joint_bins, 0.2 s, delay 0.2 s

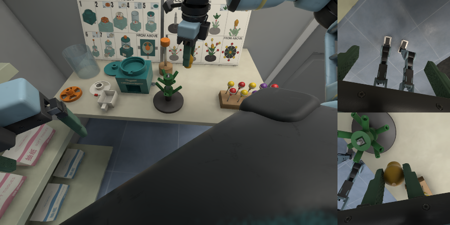R joints 144 57 -108 106 106 -92 14, 474 -311 193, 0 0 -100, 55 -84 0, 31. L joints 147 33 -98 122 -62 85 -94, 363 104 221, 0 0 -100, 0 -100 0, 110. Torso joints 418. Base. Camera 169 -39 455, 48 -31 -82, -54 -84 0

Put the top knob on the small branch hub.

124 115 135 123 130 128 110 55 128 128 128 128 128 128 128 255 128 128 128 128
